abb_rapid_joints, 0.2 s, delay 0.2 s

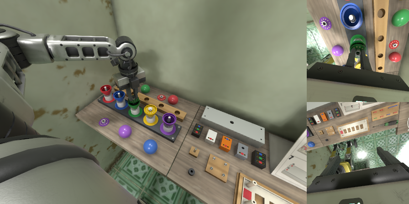R joints 13 124 20 121 -43 98 -143, 265 -305 1211, 0 0 -100, 0 -100 0, 110. L joints 89 73 -97 112 -93 83 -73, 390 334 943, 0 0 -100, 92 -38 0, 16. Torso joints 440. Base. Head 33 46. Camera 108 44 1315, 58 38 -72, 55 -84 0
T_ROB_R: MoveAbsJ [12.9,124.3,20.2,121.2,-43.2,97.6,-143.1], vmax, fine, tool0;
T_ROB_R: g_MoveTo 110.0;
T_ROB_L: MoveAbsJ [89.3,72.7,-97.4,111.9,-93.1,82.7,-73.2], vmax, fine, tool0;
T_ROB_L: g_MoveTo 16.0;
Set_torso [440.3];
Set_base [0.0,0.0,0.0];
Set_head [33.1,45.7];

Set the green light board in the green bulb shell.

T_ROB_L: MoveAbsJ [88.2,72.5,-97.8,111.7,-93.9,81.5,-73.0], vmax, fine, tool0;
T_ROB_L: g_MoveTo 12.1;
Set_head [33.0,45.7];
